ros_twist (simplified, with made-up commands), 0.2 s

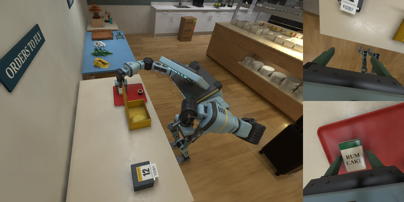R 626 -369 25, 0 -15 -99, -100 7 -1, 74. L 414 394 263, 0 0 -100, 0 -100 0, 110. Base. Camera 712 734 893, -25 -69 -68, -95 30 5

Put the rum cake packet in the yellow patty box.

right_twist: {linear: {x: 0.000, y: 0.000, z: 0.000}, angular: {x: 0.00, y: 0.00, z: 0.05}}
right_gripper: {position: 0.071}
left_twist: {linear: {x: 0.000, y: 0.000, z: 0.000}, angular: {x: 0.00, y: 0.00, z: 0.00}}
left_gripper: {position: 0.110}
cmd_vel: {linear: {x: 0.000, y: 0.000}, angular: {z: 0.00}}
